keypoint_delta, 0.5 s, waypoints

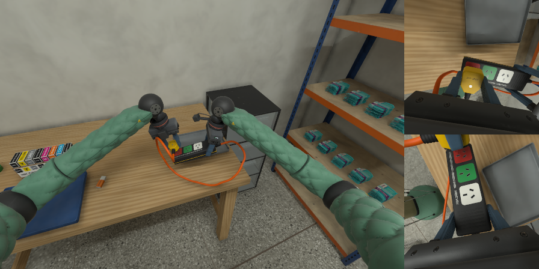R 24 575 594, -26 97 -2, -8 0 100, 66. L -124 553 586, 29 96 2, 95 -29 7, 41. Camera 740, 0 64 76, 100 0 0

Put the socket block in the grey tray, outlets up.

R500499500499500510501500490 L498508499495500500515497502
